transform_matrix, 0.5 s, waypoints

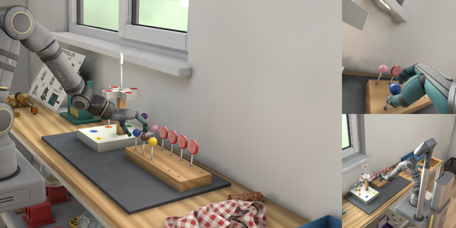R 525 6 109, 49 4 -87, 67 -66 35, 41, tips 13 12 105, 17 66 105, 3 66 105. Base. Camera -175 -1154 546, 56 78 -26, 82 -57 5
matrix: 0.558 0.667 0.493 0.525 0.753 -0.657 0.036 0.006 0.348 0.352 -0.869 0.109; gripper: 0.041; thumb: 0.013 0.012 0.105; index: 0.017 0.066 0.105; middle: 0.003 0.066 0.105
base: 0.000 0.000 0.000

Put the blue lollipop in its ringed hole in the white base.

matrix: 0.553 0.673 0.491 0.525 0.757 -0.652 0.040 0.006 0.347 0.350 -0.870 0.108; gripper: 0.025; thumb: 0.013 0.021 0.105; index: 0.017 0.058 0.105; middle: 0.003 0.057 0.105
